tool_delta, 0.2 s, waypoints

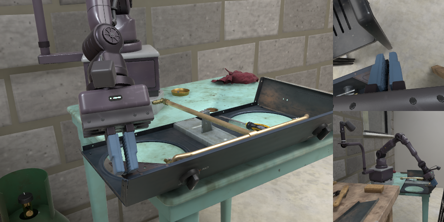R -66 208 398, 18 82 -54, -95 0 -31, 7. Camera 307, -1 32 95, 100 4 0

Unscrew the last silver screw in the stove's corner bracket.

R500498500520500471499
